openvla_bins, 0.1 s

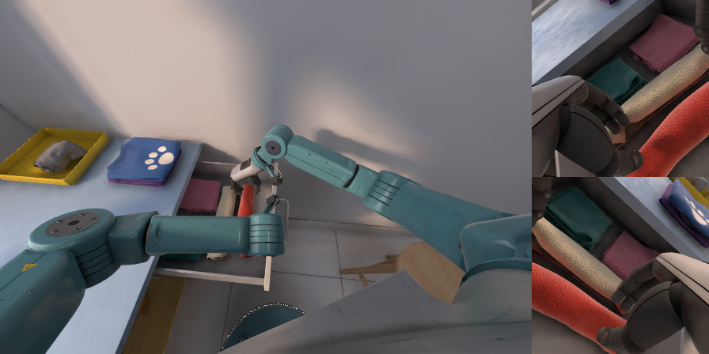R -59 45 627, 8 64 77, -99 -3 13, 34, tips 15 22 124, 21 72 125, 4 71 125. L -80 172 535, 11 45 88, 99 6 -15, 34, tips 15 -22 124, 21 -72 125, 4 -71 125. Base. Head -20 54. Camera 1205, 0 -58 -81

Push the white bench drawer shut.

129 124 124 127 131 130 92 128 128 128 128 128 128 128 128 128 126 126 124 128 131 130 92 128 128 128 128 128 128 128 128 128 128 128 128 128 128
